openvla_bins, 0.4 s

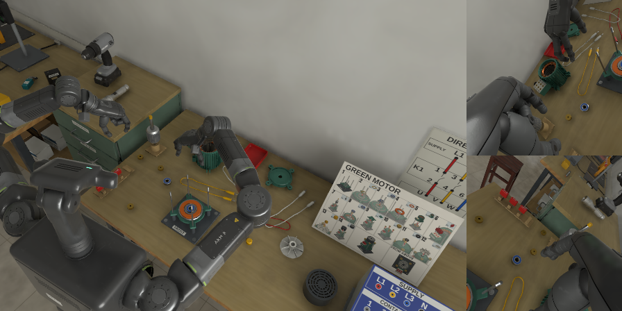R -160 5 1292, -5 66 75, -87 -39 29, 88, tips 15 -6 124, 23 95 127, 6 99 125, -10 40 66, -22 39 59. L -399 -83 1215, -5 66 75, -89 31 -33, 24, tips 16 -19 124, 15 -75 125, 6 -43 74, -10 -40 66, -22 -39 59. Base. Camera 1225, 5 -66 -75

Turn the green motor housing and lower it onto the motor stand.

128 128 129 128 128 128 234 128 128 128 128 127 128 128 128 128 128 128 128 128 128 128 128 128 129 128 128 128 64 128 128 128 128 128 128 128 128 128 128 128 128 128 128 128 205 144 149
